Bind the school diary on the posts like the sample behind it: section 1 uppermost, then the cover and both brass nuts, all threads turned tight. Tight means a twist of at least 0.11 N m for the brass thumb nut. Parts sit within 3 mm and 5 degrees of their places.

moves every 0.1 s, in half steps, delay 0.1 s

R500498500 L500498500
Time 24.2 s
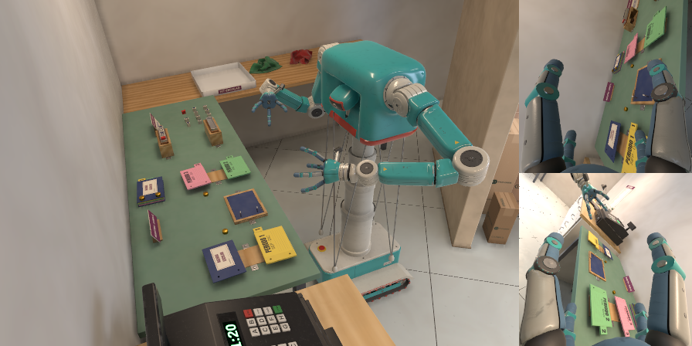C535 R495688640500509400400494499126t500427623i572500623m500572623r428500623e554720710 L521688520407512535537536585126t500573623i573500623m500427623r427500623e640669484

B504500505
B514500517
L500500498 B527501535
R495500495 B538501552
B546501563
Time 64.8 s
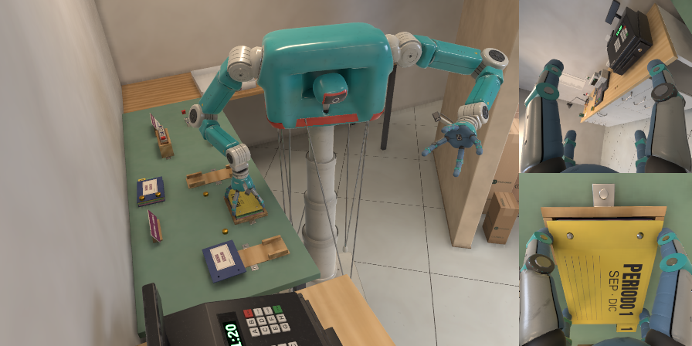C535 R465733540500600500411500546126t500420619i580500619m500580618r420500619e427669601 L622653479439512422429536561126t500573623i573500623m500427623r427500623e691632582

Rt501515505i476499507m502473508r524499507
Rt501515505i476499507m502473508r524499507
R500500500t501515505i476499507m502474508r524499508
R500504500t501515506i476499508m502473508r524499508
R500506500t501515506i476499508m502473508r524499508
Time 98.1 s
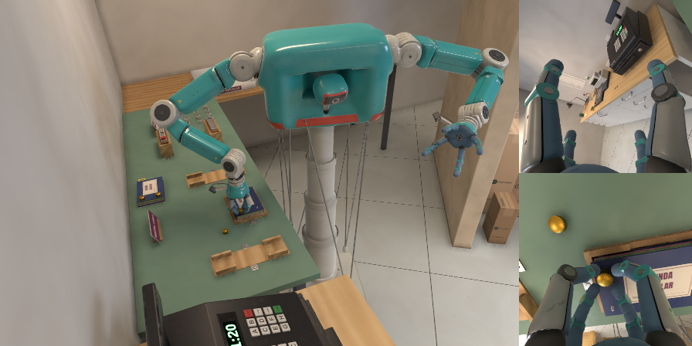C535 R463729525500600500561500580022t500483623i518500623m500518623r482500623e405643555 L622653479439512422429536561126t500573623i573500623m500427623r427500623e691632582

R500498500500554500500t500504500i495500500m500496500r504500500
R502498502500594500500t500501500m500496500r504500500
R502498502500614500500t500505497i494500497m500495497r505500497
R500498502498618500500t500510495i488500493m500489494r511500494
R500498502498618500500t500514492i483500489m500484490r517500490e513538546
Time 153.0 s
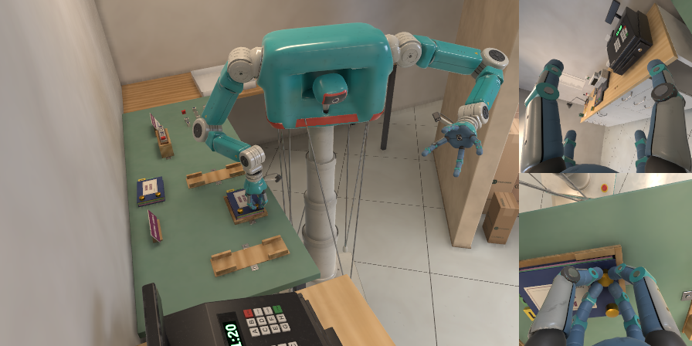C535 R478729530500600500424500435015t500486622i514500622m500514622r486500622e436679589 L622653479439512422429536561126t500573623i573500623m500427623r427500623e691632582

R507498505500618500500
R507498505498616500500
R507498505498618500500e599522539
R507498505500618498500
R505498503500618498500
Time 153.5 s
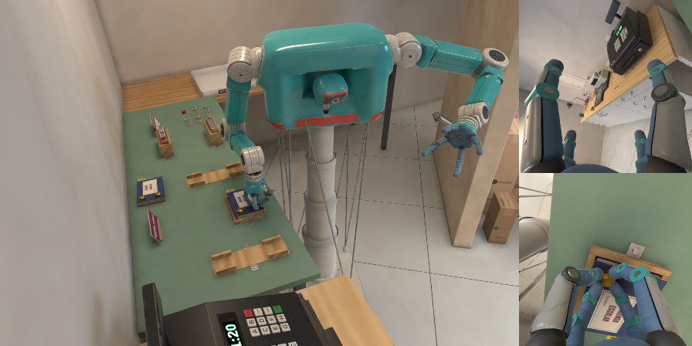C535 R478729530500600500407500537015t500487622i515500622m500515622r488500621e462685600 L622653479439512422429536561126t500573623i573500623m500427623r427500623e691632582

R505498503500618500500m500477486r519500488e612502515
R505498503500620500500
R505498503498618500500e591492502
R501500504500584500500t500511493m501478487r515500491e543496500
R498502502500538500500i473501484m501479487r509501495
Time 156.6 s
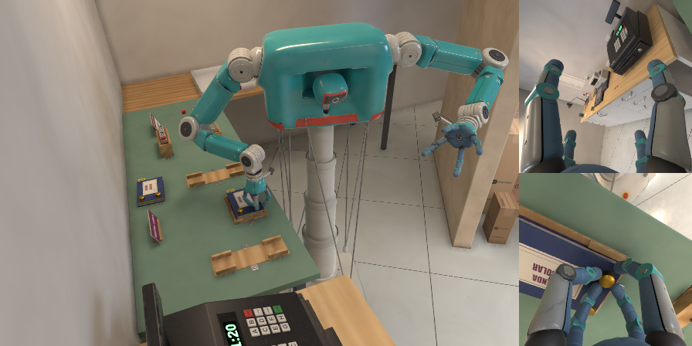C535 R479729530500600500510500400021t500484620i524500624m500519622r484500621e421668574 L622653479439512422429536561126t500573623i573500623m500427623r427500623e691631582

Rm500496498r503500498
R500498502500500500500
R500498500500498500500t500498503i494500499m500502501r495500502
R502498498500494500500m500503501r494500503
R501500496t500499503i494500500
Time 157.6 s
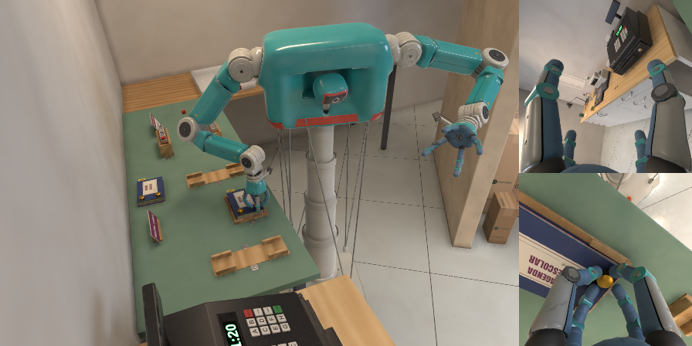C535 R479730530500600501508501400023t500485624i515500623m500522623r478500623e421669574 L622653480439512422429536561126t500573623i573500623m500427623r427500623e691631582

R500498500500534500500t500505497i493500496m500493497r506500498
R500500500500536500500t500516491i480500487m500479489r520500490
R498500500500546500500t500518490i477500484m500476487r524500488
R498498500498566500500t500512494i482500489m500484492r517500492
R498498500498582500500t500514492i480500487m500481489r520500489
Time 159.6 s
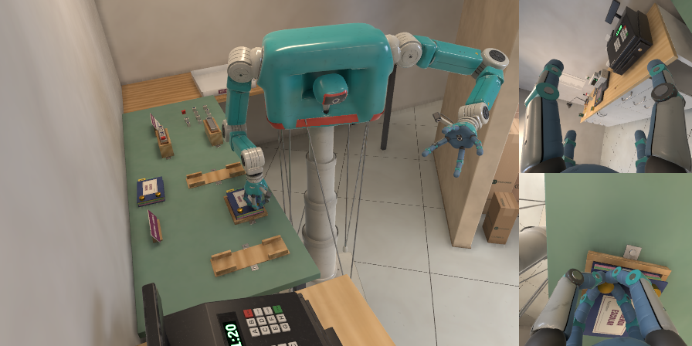C535 R479730528500600499403500524013t500492620i508500621m500519622r482500621e457685597 L622653479439512422429536561126t500573623i573500623m500427623r427500623e691632582

R501500512502486500500t500498500i502500500m500502500r497500500e482496500
R498500511502486500500t500497499i502500499m500502499r496500500
R497498507500488500500t500490500i509500499m500506500r492500501
R499496504500490500500t500477502i520500500m500516501r483500502
R500494502500490500500t500470502i532500499m500523501r476500502
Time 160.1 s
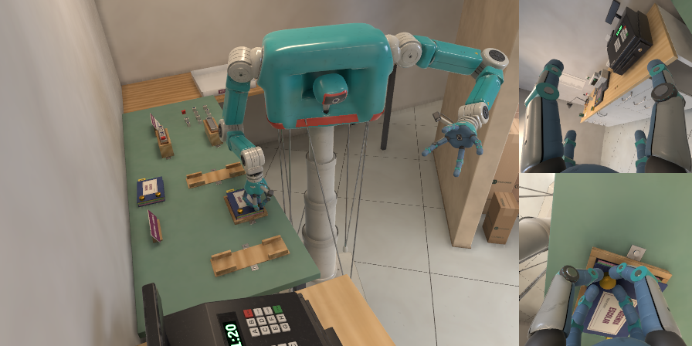C535 R479730530500600500401500514033t500480621i520500621m500526622r474500622e453684597 L622653480439512422429536561126t500573623i573500623m500427623r427500623e691632582

R500488500500490500500t500470502i533500501m500528501r471500501
R500474500t500479501r478500500
R502458500498498498500t500488500i512500501m500511500r488500499
R501442496494496493500m500503500r498500500
R502436491491490488500r501500500
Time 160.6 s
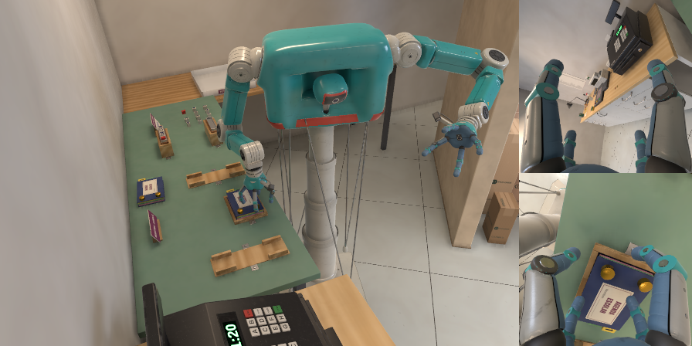C535 R479721529502600498400503508090t500449623i552500623m500552624r447500623e452684596 L622653480439512422429536561126t500573623i573500623m500427623r427500623e691632582

R503440487487486480500
R504448483482484475500e479490507
R503456479480482474500
R503462477478482476500
R504468474476484477500
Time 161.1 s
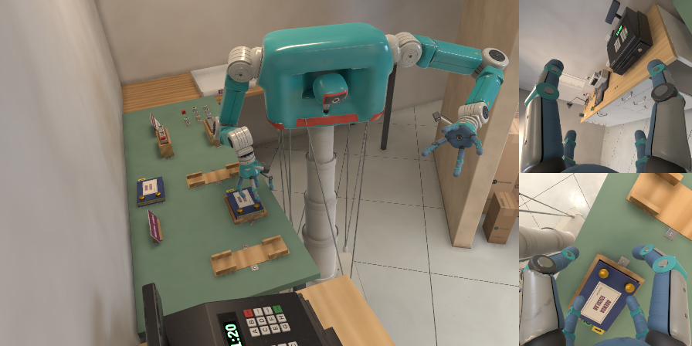C535 R480708524524596484403523491090t500448623i552500623m500552624r448500623e447682597 L622653480439512422429536561126t500573623i573500623m500427623r427500623e691632582

R506472472476484477500
R505474470476484477500
R503474470476486477500
R503476470475486479500
R505476470473486480500
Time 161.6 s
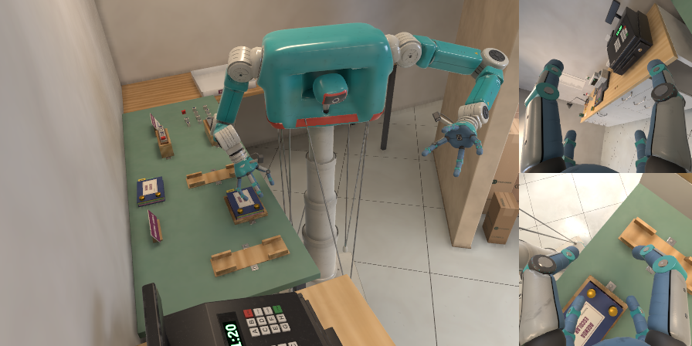C535 R482702516546583468412538471090t500448623i552500623m500552624r448500623e445681600 L622653479439512422429536561126t500573623i573500623m500427623r427500623e691632582

R507474468473486480500
R506472464471488480500
R505470460471488480500
R508470461473490482500
R507472466478492486500
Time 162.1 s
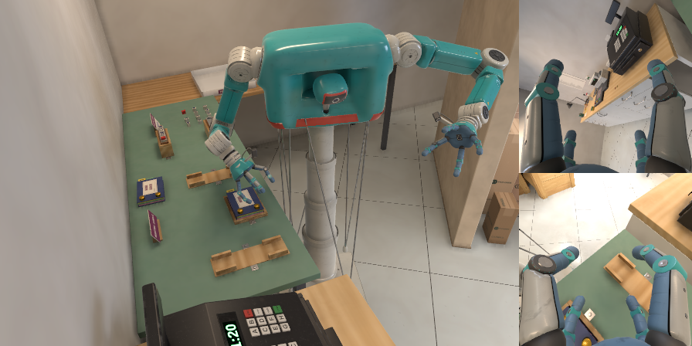C535 R484694505564563456424542450090t500448623i552500623m500552624r448500623e445681598 L622653479439512422429536561126t500573623i573500623m500427623r427500623e691632582

R504480474486496493500
R501488487493498497500
R502496498
hold
hold
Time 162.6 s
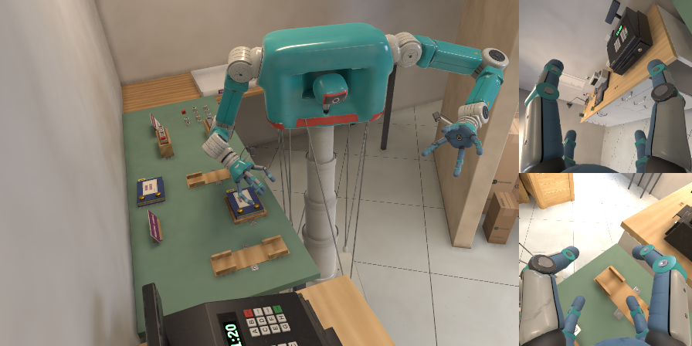C535 R485692502567557453427541446090t500448623i552500623m500552624r448500623e445682595 L622653480439512422429536561126t500573623i573500623m500427623r427500623e691632582

hold
hold
hold
hold
hold
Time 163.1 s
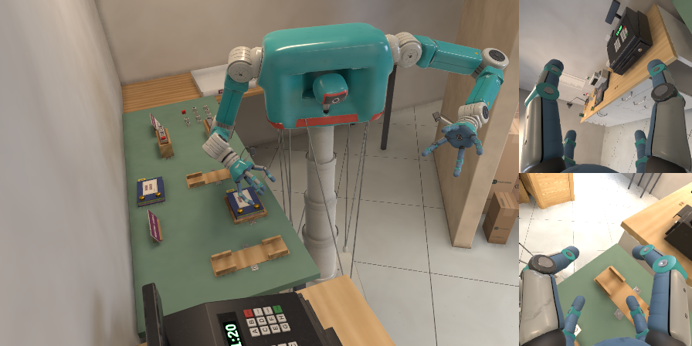C535 R485692502567557453427542446090t500448623i552500623m500552624r448500623e445682596 L622653479439512422429536561126t500573623i573500623m500427623r427500623e691632582

done
